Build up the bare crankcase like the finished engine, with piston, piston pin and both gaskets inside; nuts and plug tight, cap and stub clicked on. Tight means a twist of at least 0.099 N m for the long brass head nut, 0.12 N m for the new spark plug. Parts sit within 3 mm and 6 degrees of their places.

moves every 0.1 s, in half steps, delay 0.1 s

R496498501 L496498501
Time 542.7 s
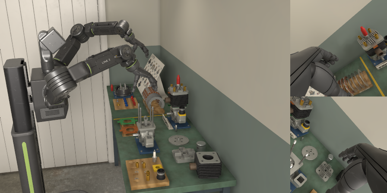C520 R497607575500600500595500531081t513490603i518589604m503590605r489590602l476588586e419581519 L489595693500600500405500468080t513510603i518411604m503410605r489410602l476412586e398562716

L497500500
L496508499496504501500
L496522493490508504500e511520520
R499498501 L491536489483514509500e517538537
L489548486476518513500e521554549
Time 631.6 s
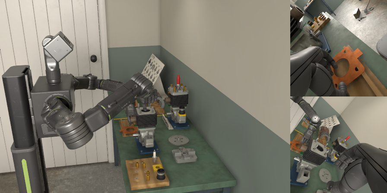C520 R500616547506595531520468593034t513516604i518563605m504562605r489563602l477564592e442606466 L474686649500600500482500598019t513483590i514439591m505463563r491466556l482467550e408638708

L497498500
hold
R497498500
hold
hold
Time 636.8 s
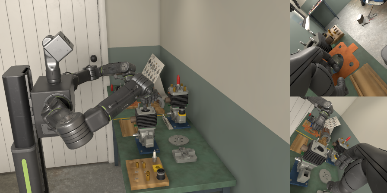C520 R500616547506595531519469593034t513516604i518563605m504562605r489563602l477564592e442605466 L475646647500600498482502598006t515475590i515449591m505463557r492465550l482466545e414619708

L547420422e576438460
L554438409494500500500e585446449
L558458399e588454440
L561474397494500500500e585460435
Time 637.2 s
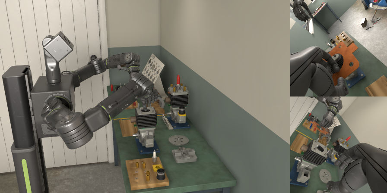C520 R500616547506595531519469593034t513516604i518563605m504562605r489563602l477564592e442605466 L484633634499600496483504598006t515475590i515449591m505463557r492465550l482466545e428608701

L561490397
L558508402496500499500
L542530426
L524548456
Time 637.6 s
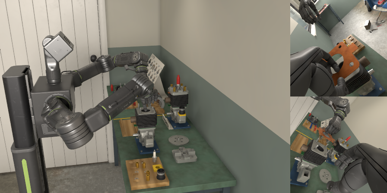C520 R500616547506595531519469593034t513516604i518563605m504562605r489563602l477564592e442605466 L495631616499600494483506598006t515475590i515449591m505463557r492465550l482466545e441605689

L508542483
R496498504
hold
hold
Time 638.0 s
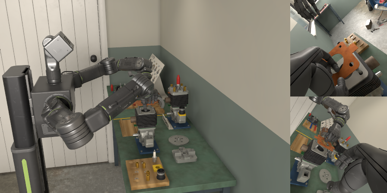C520 R500616547506595531519469593034t513516604i518563605m504562605r489563602l477564592e442605466 L497637612499600493483506598006t515475590i515449591m505463557r492465550l482466545e443608688

L497500500499500499500
hold
hold
L499502501504500501500
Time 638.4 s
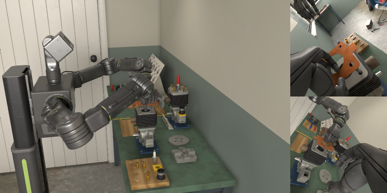C520 R500616547506595531519469593034t513516604i518563605m504562605r489563602l477564592e442605466 L497638612500600493483507598006t515475590i515449591m505463557r492465550l482466545e443608689

L499506504511500503500
L499510501511500503500
L499510501
L499510501
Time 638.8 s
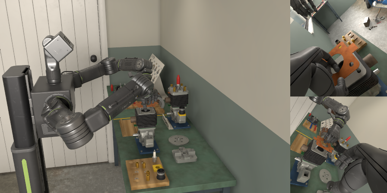C520 R500616547506595531519468593034t513516604i518563605m504562605r489563602l477564592e442605466 L497639613498600498483501599006t515475590i515449591m505463557r492465550l482466545e444608687

L497510503
L497512503e500500500
L497512500
L497508500
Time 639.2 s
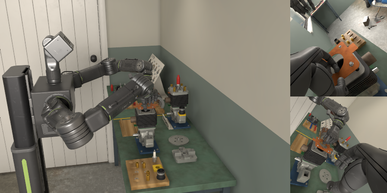C520 R500616547506595531519469593034t513516604i518563605m504562605r489563602l477564592e442605466 L497641613498600498483501599006t515475590i515449591m505463557r492465550l482466545e444608688

hold
hold
hold
L499508501
L499516501
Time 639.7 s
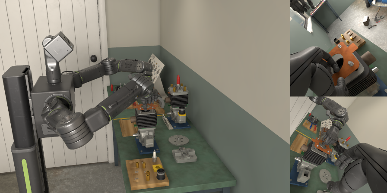C520 R500616547506595531519468593034t513516604i518563605m504562605r489563602l477564592e442605466 L497642613498600498483501599006t515475590i515449591m505463557r492465550l482466545e444608688

L497520500
L496518501
L496514501
L497510503t500498500i500502499
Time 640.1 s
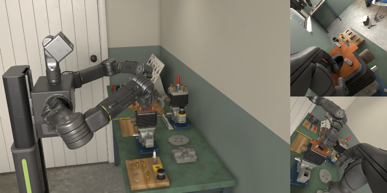C520 R500616547506595531519468593034t513516604i518563605m504562605r489563602l477564592e442605466 L497645613498600498483501599006t515475590i515449591m505463557r492465550l482466545e444610688

Lt500499500i500501500
Lt500501500i500499500
L500506503t500502500i500498500
Lt500503500i500497500
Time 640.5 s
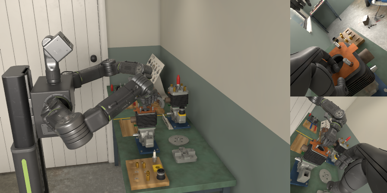C520 R500616547506595531519468593034t513516604i518563605m504562605r489563602l477564592e442605466 L497646612499600498483501599007t514475590i515448591m505463557r492465549l482466545e444610688

Lt500503500i500497500
Lt499506500i499494500m500500501r500500502l500500501
Lt499506500i499494500m500500503r500501504
Lt500504500i499495500m500500504r500501505l500500502
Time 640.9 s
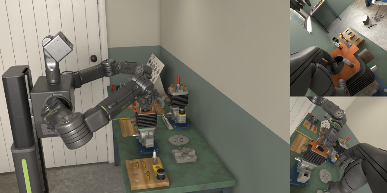C520 R500616547506595531519468593034t513516604i518563605m504562605r489563602l477564592e442605466 L497646612499600498483501599016t514481590i514442591m505463558r492465550l482466546e443610688

Lt500501500m500500504r500501506l500500502
Lm500500503r500500507l500500502
Lr500500505
Lr500500505l500500501
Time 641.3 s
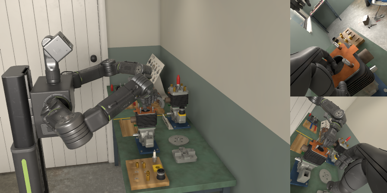C520 R500616547506595531519468593034t513516604i518563605m504562605r489563602l477564592e442605466 L497646612499600498483501599018t514482590i514440591m505464562r492466556l482466548e443610688

Lr500500503l501501502
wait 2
Lr499500501
Rt500497501i500504501m500497498r500499499 Lr499499500
Rt500489501i498513501m500486490r500488495l500495499
Rt500481501i496521500m501475473r501475480l503481492
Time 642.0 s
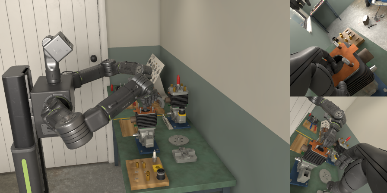C520 R500616547506595531519468593036t513514605i518565606m504561604r489562602l477564592e442605466 L497646612499600498483501599018t514482590i514440591m505464562r491467558l482467550e443610688

Rt500478499i495521498m501479465r502473464l505469475 Lr500500499
Rt500483498i497514497m501489469r503483461l504475464
Rm501498486l503488468
Rm500499494r500499491l500499482 Lr500499499
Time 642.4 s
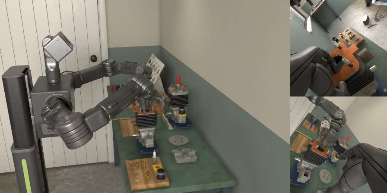C520 R500616547506595531519468593058t513492604i513587605m505537567r492534563l482532562e442605466 L497646612499600498483501599018t514482590i514440591m505464562r491467557l482467550e443610688

Rm500500497r500500498l500500494
Rr500500497l500500497 Lr500499499
hold
Lr500500499
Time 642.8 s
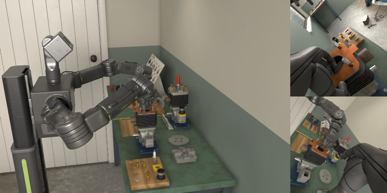C520 R500616547506595531519468593060t513489603i513587604m505537563r492533556l482532550e442605466 L497646612499600498483501599018t514482590i514440591m505464562r491466556l482467550e443610688

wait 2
Ll500500501
R500500503t500506501i499498500 L501500504
R513522510496504501500t500512502i499493501 L501492504
R534548520493510501500t500516501i500488500 L501478504l500499501
R552574530489516503500i500491500e533486521 L503456503
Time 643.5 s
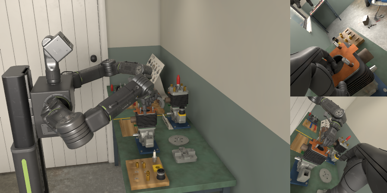C520 R502620548506595529521470593046t513500605i512579607m505537563r492533555l482532550e444605467 L497645613499600498483501599018t514482590i514440591m505464562r492466555l482467551e443610688

R564588535486518503500t500504500 L500438506r500501499
R565594537486520503500t500504500i500502500 L486432531496494499500r500501500
R565598537486520503500t500511500i500494500m500500499 L470438567489484497500l500501499e445488552
R567598538487522504500t500502500i500498500m501500500 L459446598483476494500e414498578
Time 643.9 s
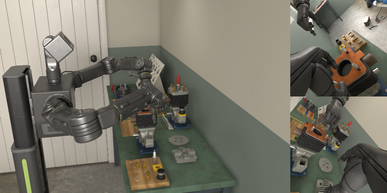C520 R514636554506598521532478592035t513508605i513574606m505537562r492533555l482532550e452603472 L496635617499600496480504598018t514482590i514440591m505464562r492467555l482467551e440606691

R567598541487522504500i500499499m500499500 L455450610480472494500e398506582
R568598539487522504500i500501500 L455452613479472493500r500499500e391510575
R569598538487522504500 L455450613480474492500
R569598535487522504500i500499500 L455450613480474492500
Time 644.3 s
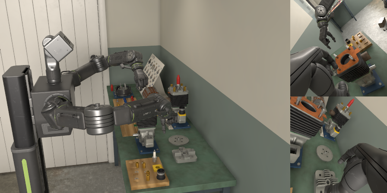C520 R526653561505599512544487589034t513507605i513572606m505536562r492533555l482532550e462602482 L488626636506599484464517592018t514482590i514440591m505464562r492466555l482468550e421608705

R568598537487520504500m500501500e567510580 L454450612483474492500
R568598537487520504500 L456454606483474492500
R567596535487520504500 L459458598486476492500
R559586531490520504500 L470472569489482494500
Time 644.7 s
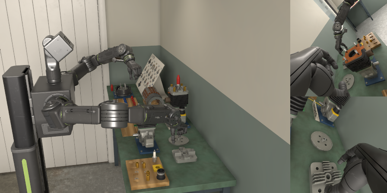C520 R537670567502600504555496584035t513507605i513572605m505537562r492533555l482532550e473605496 L481618654515596476452528583018t514482590i514440591m505464562r492466555l482468550e402611711

R551572525492516503500
R534546517494512503500 L494494508
R518524507
hold
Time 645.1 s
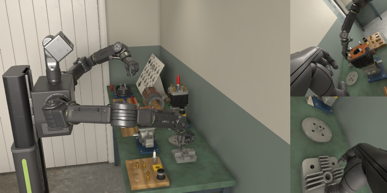C520 R545680571499600500561500579035t513507605i513572605m505537562r492533555l482532550e478610506 L479616659517595474449531580018t514482590i514440591m505464562r492466555l482468550e398612712

hold
hold
hold
hold
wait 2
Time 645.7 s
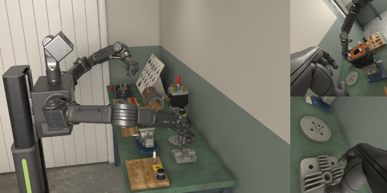C520 R545680571500600500561500579035t513507605i513572605m505537562r492533555l482532550e479610506 L479616659517595474449531580018t514482590i514440591m505464562r492466555l482468550e398612712

L500498497
hold
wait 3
R497506497
R497516497
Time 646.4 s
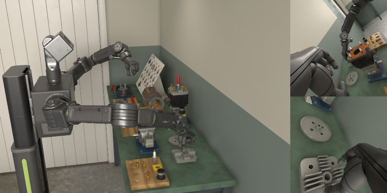C520 R545680571500600500561500579035t513507605i513572605m505537562r492533555l482532550e478610506 L480616658517595474449531580018t514482590i514440591m505464562r492466555l482468550e399611712

R497526497
R499528499e504512510 L497500497
R499526499
R499522499
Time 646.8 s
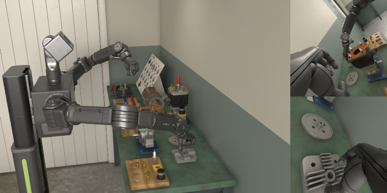C520 R545684570500600500561500579035t513507605i513572605m505537562r492533555l482532550e479612507 L480616658517595474449531580018t514482590i514440591m505464562r492466555l482468550e398612712

R499514499
R497508500
hold
R497500500
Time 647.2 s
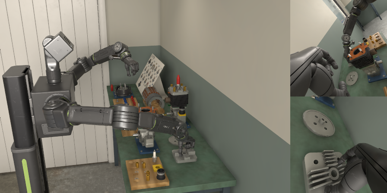C520 R545687570500600500561500579035t513507605i513572605m505537562r492533555l482532550e479613507 L479616658517595474449531580018t514482590i514440591m505464562r492466555l482468550e398612712

hold
Rt500505500i500496500
hold
Ri500495500
Rt500504500i500495500
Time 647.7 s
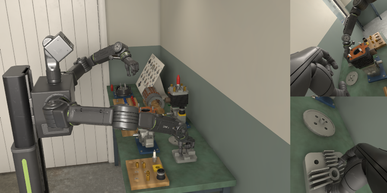C520 R545687571500600500561500579028t512512605i513567606m505537562r492533555l482532550e479613507 L479616658517595474449531580018t514482590i514440591m505464562r492466555l482468550e398612712

Rt500504500i500495500
Rt500503500
Rt501512498i501487498m500500498r500501498l501501499
Rt502521496i502479495m500500497r500500497l501500498
R497496497t503523495i503477494l501500498
R497488497t503525494i503475493m500500497r500500498l500500498
R499478499r500500498l500500498
R499466499m500500497r500500498
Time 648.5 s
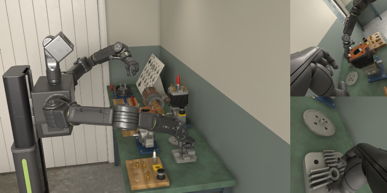C520 R544687570499600500561500579024t512514604i513564605m505537559r492534552l482533547e479613507 L480616658516595474449531580018t514482590i514440591m505464562r492466555l482468550e398612712

R497464500r500500498l501501498
R497466500
R499476499m500500498r500500498l500501498
hold
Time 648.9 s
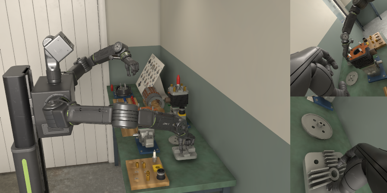C520 R545682570500600500561500579024t513514605i513564605m505537556r492534550l483534545e479610506 L479616658517595474449531580018t514482590i514440591m505464562r492466555l482468550e398612712

hold
Rm500500498r500501499l500501499
hold
hold
R497458500m500501499r499501499
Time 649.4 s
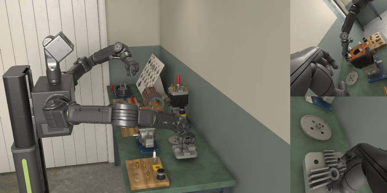C520 R545681570500600500561500579024t513514605i513564605m505537553r492534548l482535543e479610506 L480616658517595474449531580018t514482590i514440591m505464562r492466555l482468550e398612712

R497422500
R497384500e487446493
R496372499e486442494
R496364499e486444497
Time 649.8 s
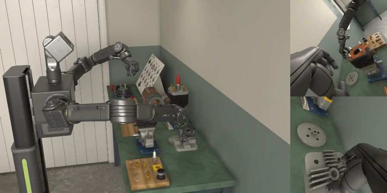C520 R545666570500600500561500579024t513514605i513564605m505538553r491535548l482535543e476603504 L479616658517595474449531580018t514482590i514440591m505464562r492466555l482468550e398612712

R493364501500498500500e484444501
R486368509e484446504
R473372518e482444507
R453382533e479442507
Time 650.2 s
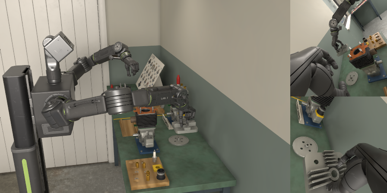C520 R543643572500600500561500579024t513514605i513564605m505538553r491535548l482535543e473593504 L480616658516595474449531580018t514482590i514440591m505464562r492466555l482468550e398612712

R435396545e476440510
R418418560500498500500e475440511
R408440567
R401456574500498500500
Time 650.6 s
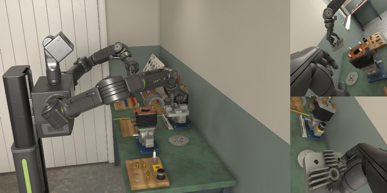C520 R530628581500600500560500580024t513514605i513564605m505538553r491535548l482535543e468582505 L479616658517595474449531580018t514482590i514440591m505464562r492466555l482468550e398612712

R397466575
R395472577499498501500e476448530
R394478575e475448537
R397488575e477450542
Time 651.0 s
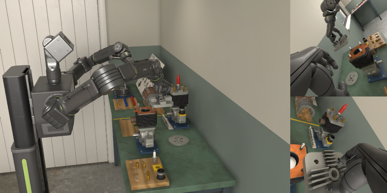C520 R513623594500600499560501580024t513514605i513564605m505538553r491535548l482535543e464573509 L480616658516595474449531580018t514482590i514440591m505464562r492466555l482468550e398612712

R403502569e479458544
R427524551e490472538
R453542530e499488530
R477538511e506500517
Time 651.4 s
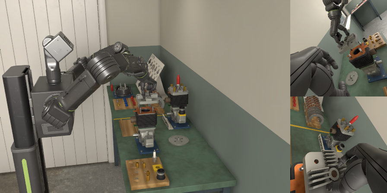C520 R499627604500600499560501580024t513514605i513564605m505538553r491535548l482535543e461567516 L479616659517595474449531580018t514482590i514440591m505464562r492466555l482468550e399612712

R492520503500498500500e506504508
R497504497e503502503
hold
R497496497
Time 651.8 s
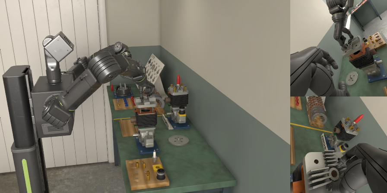C520 R498630605500600499559501581024t513514605i513564605m505538553r491535548l482535543e461567517 L480616658517595474449531580018t514482590i514440591m505464562r492466555l482468550e399612712

hold
R499500496
R499504496
R499506496
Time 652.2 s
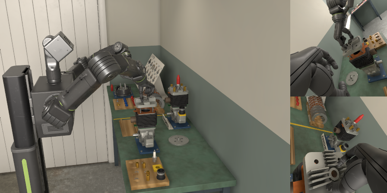C520 R498631605500600499559501581024t513514605i513564605m505538553r491535548l482535543e461567517 L479616658517595474449531580018t514482590i514440591m505464562r492466555l482468550e398612712

R499506496
R497506497
R497506497
R497508497
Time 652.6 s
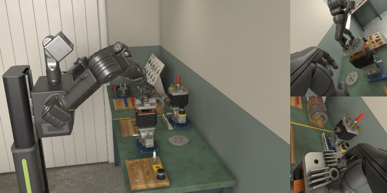C520 R498632604500600499559501581024t513514605i513564605m505538553r491535548l482535543e462567517 L479616658517595474449531580018t514482590i514440591m505464562r492466555l482468550e398612712

R497508497
hold
R499500499
hold
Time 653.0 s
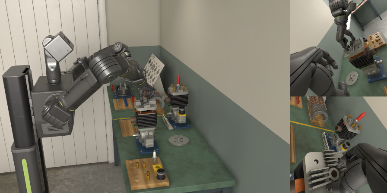C520 R498634604500600499559501581024t513514605i513564605m505538553r491535548l482535543e462567517 L479616658517595474449531580018t514482590i514440591m505464562r492466555l482468550e398612712

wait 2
R497502497
R497510497
R497516497
R497518497
